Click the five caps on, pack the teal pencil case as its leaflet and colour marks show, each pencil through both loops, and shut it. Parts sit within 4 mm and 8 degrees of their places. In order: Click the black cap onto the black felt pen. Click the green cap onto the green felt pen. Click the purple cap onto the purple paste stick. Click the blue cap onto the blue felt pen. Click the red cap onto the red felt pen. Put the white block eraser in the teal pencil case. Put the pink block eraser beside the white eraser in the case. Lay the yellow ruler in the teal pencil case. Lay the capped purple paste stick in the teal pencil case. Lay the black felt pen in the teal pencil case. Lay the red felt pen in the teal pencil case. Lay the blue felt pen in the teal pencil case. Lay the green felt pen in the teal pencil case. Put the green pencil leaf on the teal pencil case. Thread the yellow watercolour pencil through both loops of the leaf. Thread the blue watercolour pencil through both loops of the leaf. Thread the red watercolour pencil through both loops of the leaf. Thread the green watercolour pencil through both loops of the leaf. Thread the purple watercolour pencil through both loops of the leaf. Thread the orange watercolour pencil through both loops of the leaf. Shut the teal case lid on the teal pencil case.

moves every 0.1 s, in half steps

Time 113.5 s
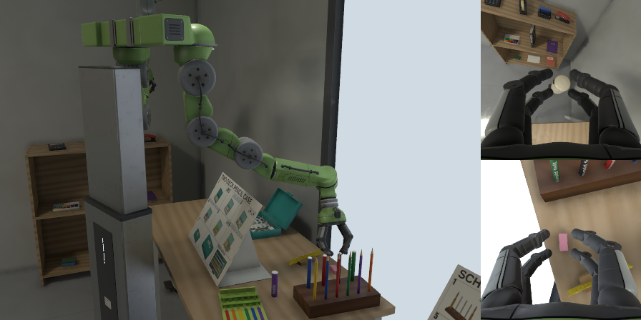C514 R584668585509590458401504487032t519476647i518524646m482523646r482476646e507584597 L384547791490567573590475535025t518521647i518480647m482480647r482520647e395568702

R495510496499488513500
hold
hold
hold
hold
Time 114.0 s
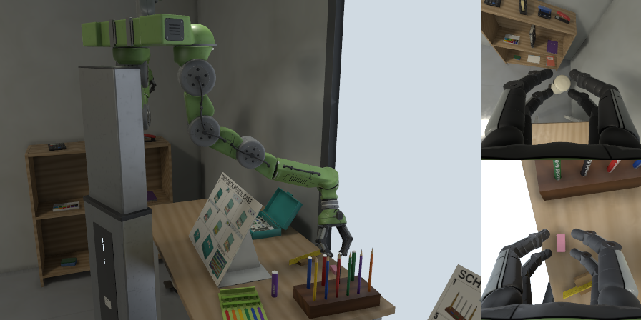C514 R584669585507591458401500483032t519476647i518524646m482523646r482476646e509584598 L384547791490567573590475535025t518521647i518480647m482480647r482520647e395568702

hold
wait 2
R501526498
R502550496502500501500
R499558497
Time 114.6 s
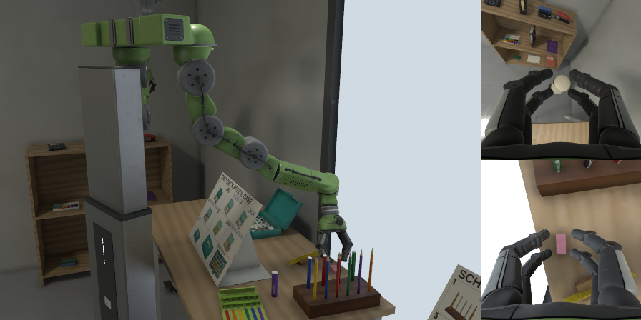C514 R584676584507591458401500483032t519476647i518524646m482523646r482476646e511584598 L384547791490567573590475535025t518521647i518480647m482480647r482520647e395568702

R500546500
R498528499
hold
hold
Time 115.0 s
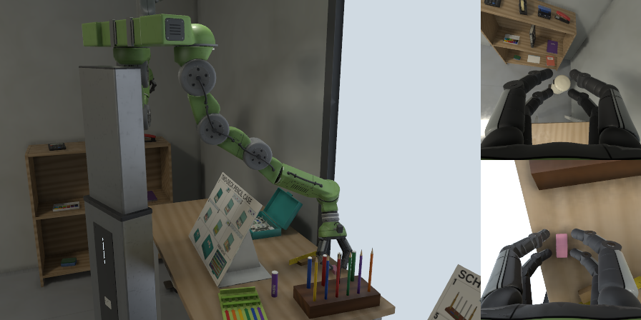C514 R584681584507591459401500483032t519476647i518524646m482523646r482476646e514585598 L384547791490567573590475535025t518521647i518480647m482480647r482520647e395568702

hold
hold
hold
hold
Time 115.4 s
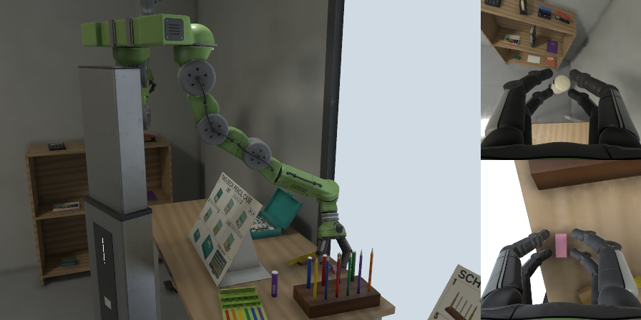C514 R584681584507591459401500483032t519476647i518524646m482523646r482476646e514585598 L384547791490567573590475535025t518521647i518480647m482480647r482520647e395568702

hold
Rt500505500i500495500m500496501r500504501
hold
Ri500496500
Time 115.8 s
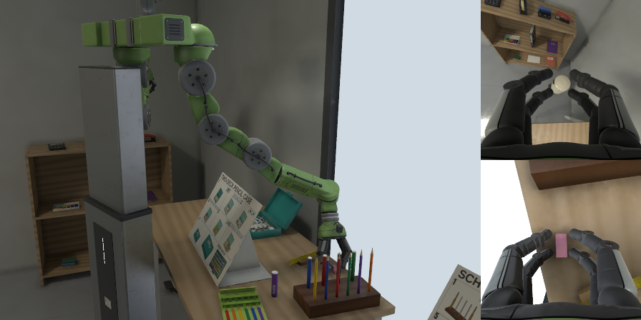C514 R584681584507591459401500483024t519480647i518520646m482521647r482479647e514585598 L384547791490567573590475535025t518521647i518480647m482480647r482520647e395568702

Rm500495500r500504501
Rm500495500r500505500
Rm500495500r500505500
Rm500494499r500506499
Rm500493499r500506499
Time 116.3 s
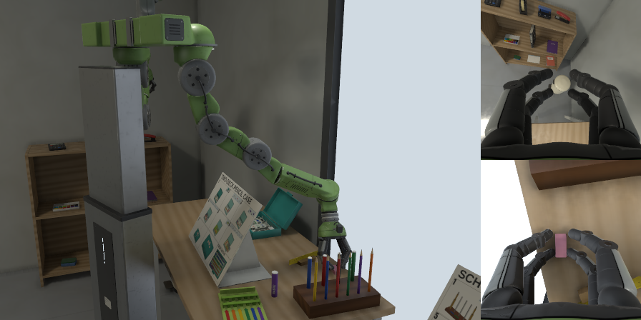C514 R584681584507591459401500483023t519481647i518519646m482516648r482483648e514585598 L384547791490567573590475535025t518521647i518480647m482480647r482520647e395568702

Rr500507499
hold
R498500499m500494498
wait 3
R497478501
R490456506
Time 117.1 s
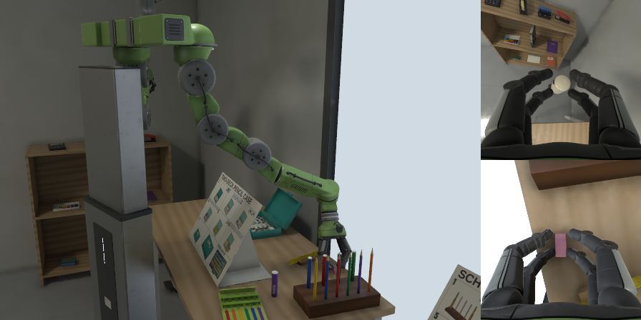C514 R584679585507591459401500483023t519481647i518519646m482516648r482483649e513585598 L384547791490567573590475535025t518521647i518480647m482480647r482520647e395568702

R468448529
R440454552500498500500
R425460566500496500500
R419462568502496501500
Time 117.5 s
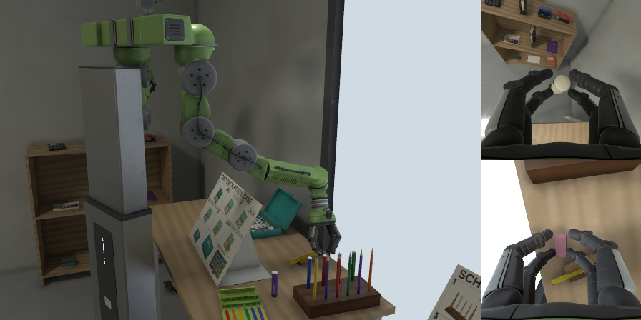C514 R574670594508591459402501482023t519481647i518519646m482516648r482483649e499586599 L384547791490567573590475535025t518521647i518480647m482480647r482520647e395568702

R418466565501496503500
R420468566501496503500
R420472566499496502500
R421474569501496503500
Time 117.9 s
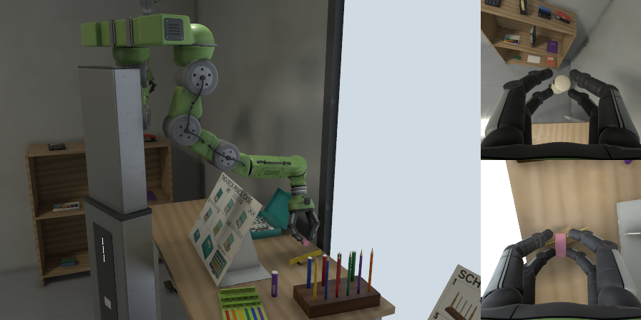C514 R558663608510591460402501478023t519481647i518519646m482516648r482484649e485586599 L384547791490567573590475535025t518521647i518480647m482480647r482520647e395568702

R425480575501496503500
R430488582501496503500e480490510
R440498591499496502500e494492522
R449506595500494500500e505496531
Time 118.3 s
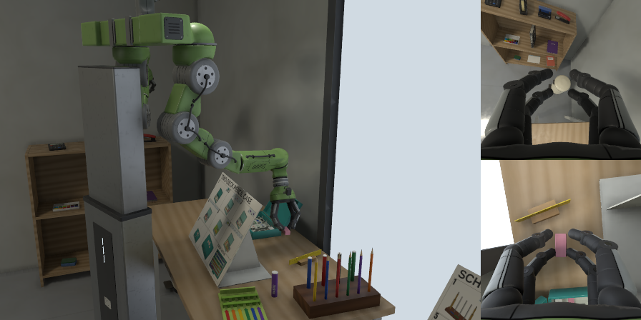C514 R544660624511591460403500475023t519481647i518519646m482516648r482484649e480585601 L384547791490567573590475535025t518521647i518480647m482480647r482520647e395567701

R458516599
R462520599501496503500
R464522600501496503500
R464526600502496501500
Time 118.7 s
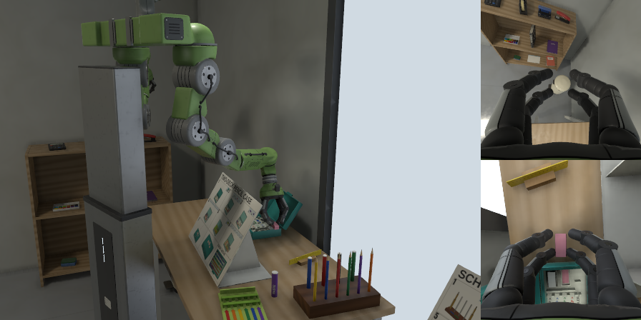C514 R536664645512591460404500472023t519481647i518519646m482516648r482484649e483585611 L384547791490567573590475535025t518521647i518480647m482480647r482520647e395568702

R464526596502496501500
R465524588502496501500
R470520568
R479514545503498499500
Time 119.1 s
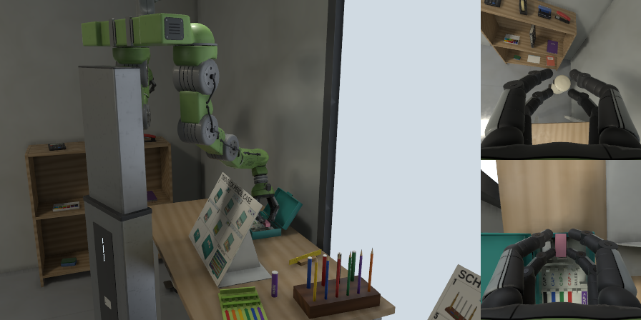C514 R529669662513591460405500469023t519481647i518519646m482516648r482484649e486585624 L384547792490567573590475535025t518521647i518480647m482480647r482520647e395568701

R488506521
hold
hold
hold
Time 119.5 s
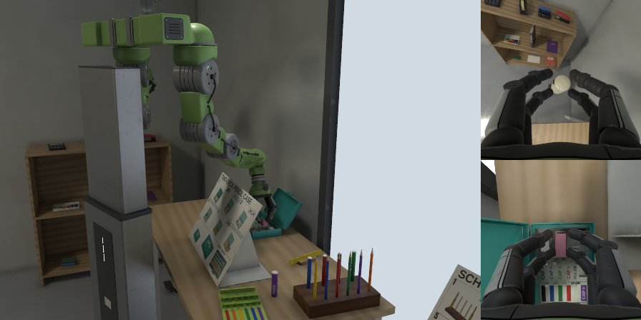C514 R527670665513591460405500469023t519481647i518519646m482516648r482484649e486585626 L384547791490567573590475535025t518521647i518480647m482480647r482520647e395568701

hold
hold
hold
hold
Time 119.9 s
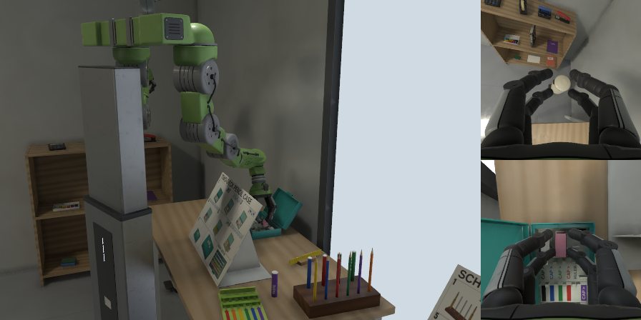C514 R528670665513591461405500469023t519481647i518519646m482516648r482484649e486585626 L384547791490567573590475535025t518521647i518480647m482480647r482520647e395568701

hold
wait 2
R502500496
hold
hold
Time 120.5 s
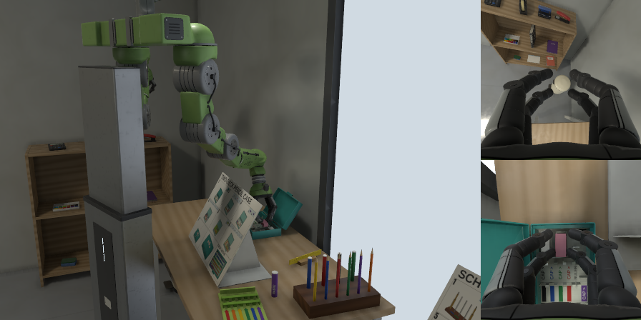C514 R528670665513591461405500469023t519481647i518519646m482516648r482484649e486585626 L384547791490567573590475535025t518521647i518480647m482480647r482520647e395568701

hold
R500512496500498500500
R499526493
R499532493502498501500
R500526496502498501500
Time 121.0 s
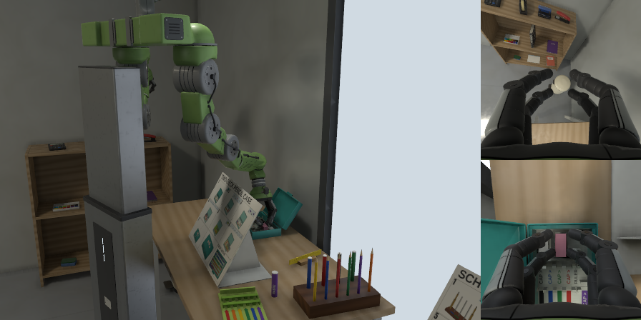C514 R528674665513591461405500468023t519481647i518519646m482516648r482484649e486586627 L384547791490567573590475535025t518521647i518480647m482480647r482520647e395568701

R500522496
R501516498
hold
hold
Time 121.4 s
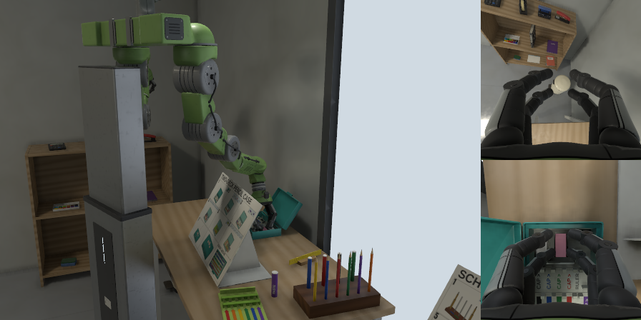C514 R528678665513591461406500467023t519481647i518519646m482516648r482484649e487586628 L384547791490567573590475535025t518521647i518480647m482480647r482520647e395568701

hold
hold
Rm500503500r500497500
R499500497m500505500r500495500
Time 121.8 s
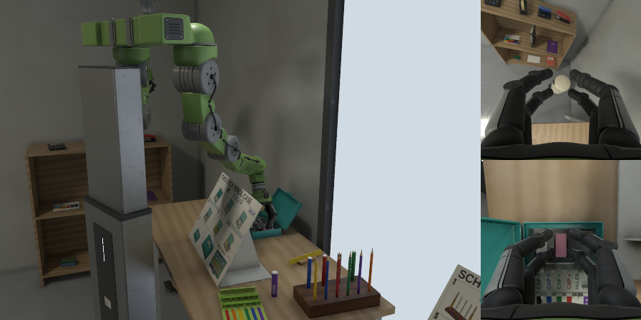C514 R528678664513591461406500467023t519481647i518519646m482517648r482483649e487586628 L384547791490567573590475535025t518521647i518480647m482480647r482520647e395568701

Rm500505500
Rm500502500r500495500
Rm500499500r500495501
Rm500496500r500496501
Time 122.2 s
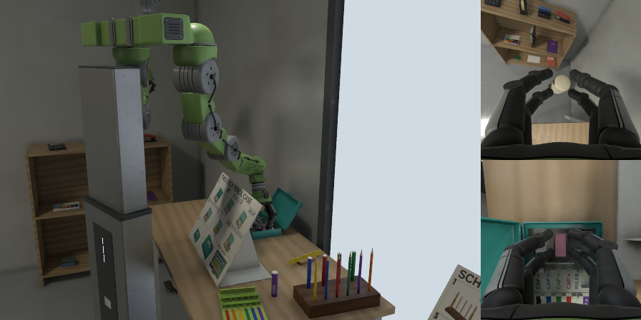C514 R528678664513591461406500467023t519481647i518519646m482519648r482481648e487587628 L384547791490567573590475535025t518521647i518480647m482480647r482520647e395568701

Rm500497500r500499501
Rr500501501
Rr500503501
Rm500501500r500504501
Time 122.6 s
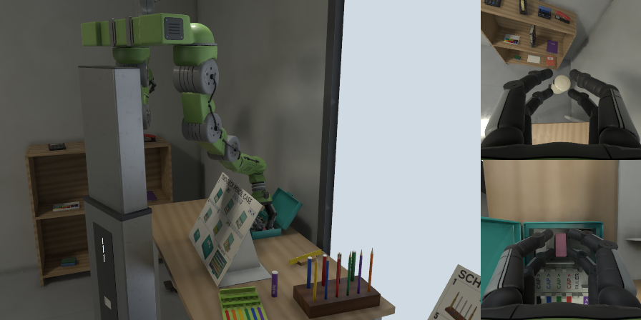C514 R528678665513591461406500467023t519481647i518519646m482517648r482483649e487587628 L384547791490567573590475535025t518521647i518480647m482480647r482520647e395568701

Rr500503501
Rr500501500
Rm500504499r500501500
hold
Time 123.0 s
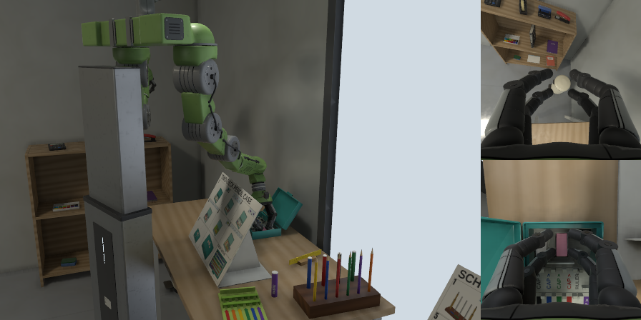C514 R528678664513591461406500467023t519481647i518519646m482520648r482484649e487587628 L384547791490567573590475535025t518521647i518480647m482480647r482520647e395568701

Rm500502499
Rm500499499
Rr500500499
hold
Rr500499499
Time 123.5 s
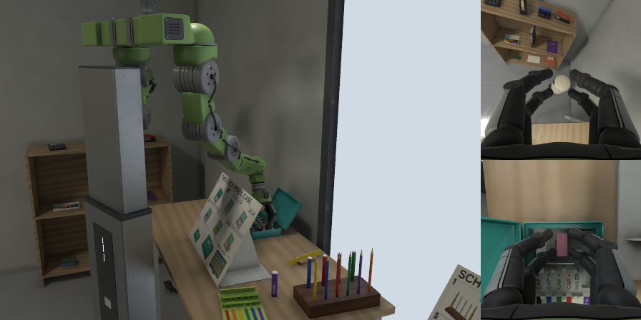C514 R528678664513591461406500467023t519481647i518519646m482520647r482484649e487587628 L384547791490567573590475535025t518521647i518480647m482480647r482520647e395568701

Rr500499500
hold
Rr500500501
hold
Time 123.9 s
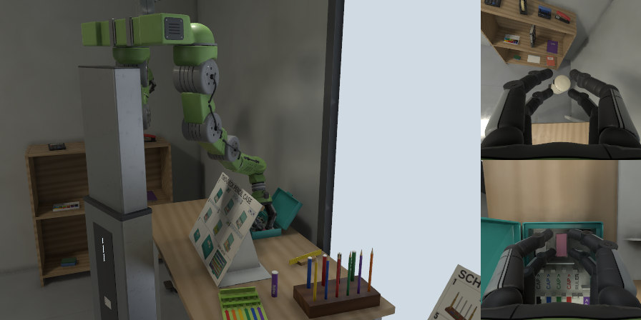C514 R528678664513591461406500467023t519481647i518519646m482520647r482483649e487587628 L384547791490567573590475535025t518521647i518480647m482480647r482520647e395568701

hold
Rr500496499
hold
hold
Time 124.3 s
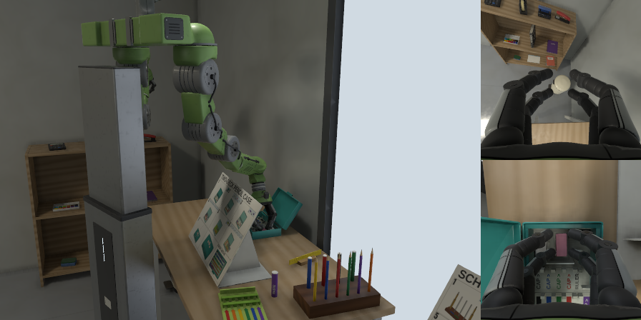C514 R528678664513591461406500467023t519481647i518519646m482520647r482482648e487587628 L384547791490567573590475535025t518521647i518480647m482480647r482520647e395568701

Rr500496499
hold
Rr500496499
Rr500496499
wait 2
R501496498r500497501
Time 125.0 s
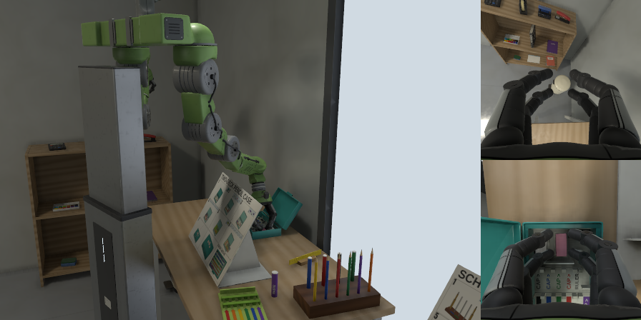C514 R528678664513591461406500467023t519481647i518519646m482520647r482480645e487587628 L384547791490567573590475535025t518521647i518480647m482480647r482520647e395568701

R501490498r500500501
R502484496r500503501
R500480496
R499484497r500501500
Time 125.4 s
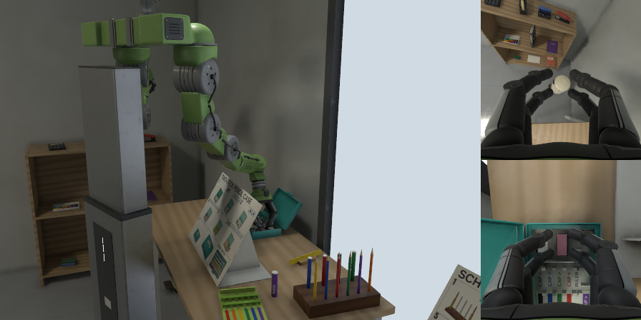C514 R528676664513591461406500467023t519481647i518519646m482520647r482481647e486586626 L384547791490567573590475535025t518521647i518480647m482480647r482520647e395568701

hold
hold
hold
hold
R502478492499496502500t500501500i500499500m500499500r500501500
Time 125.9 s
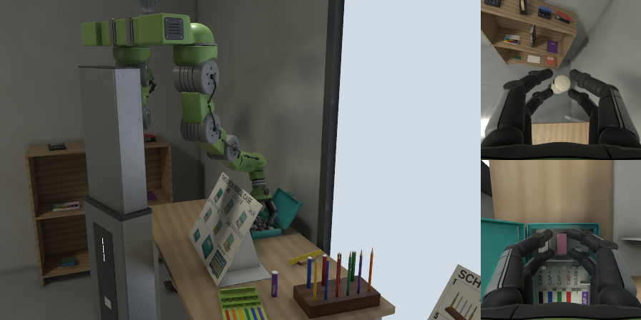C514 R528675665513591461406500467023t519481647i518519646m482520647r482481646e486586626 L384547791490567573590475535025t518521647i518480647m482480647r482520647e395568701

R507460486501492503500t500505498i500494498m500493498r500507498
R515454474502480505500t500502500i500498500m500498500r500502500
R521462461503470508500t500503499i500496499m500496499r500504499
R526468455502464510500t500507498i500490497m500490497r500510497
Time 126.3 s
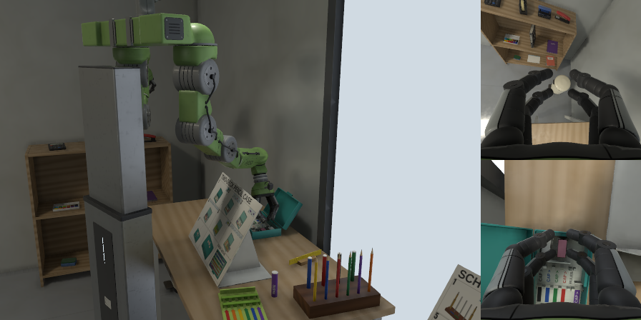C514 R530667660515592464411497455016t519484646i518516646m482516646r482484646e484585619 L384547791490567573590475535025t518521647i518480647m482480647r482520647e395568701

R528474456502462510500t500501500i500499500m500498500r500501500
R528480456502462510500t500504499i500494498m500494498r500506498e488490459 Le501500503
R528486456502462510500t500496502i500505502m500505502r500494502
R528492456503464508500
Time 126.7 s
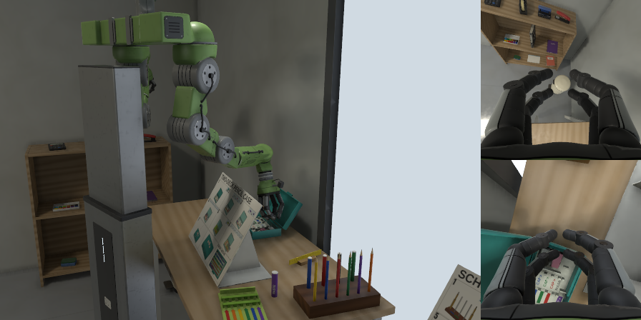C514 R536662652517594470426492433007t519487645i518511644m482511645r482489644e482584610 L384547791490567573590475535025t518521647i518480647m482480647r482520647e395568702

R526498455503464508500i500505502
R526496455503462508500r500498501
R526496455504462511500
R528498456504464511500
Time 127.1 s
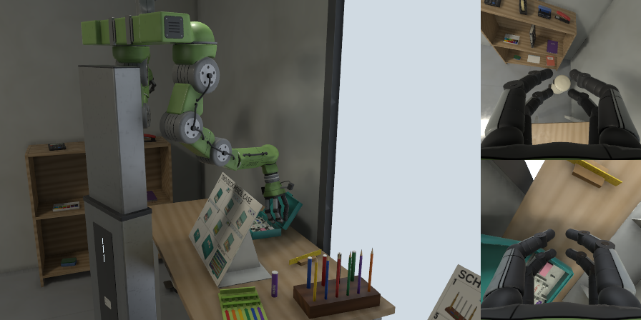C514 R542662643518596478447490416015t519484647i518516646m482515646r482484646e479584603 L384547791490567573590475535025t518521647i518480647m482480647r482520647e395568702

R528498456503464508500
R528498456503462508500
R526498455503462508500
R528498456503464508500
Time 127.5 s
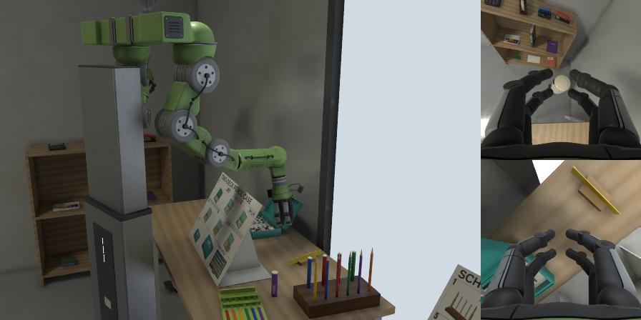C514 R547662635516597484472489405016t519484647i518516646m482515646r482484647e478583598 L384547791490567573590475535025t518521647i518480647m482480647r482520647e395568702

R526498455502464510500
R528498456504462511500
R528498456504462511500
R528498456503464508500
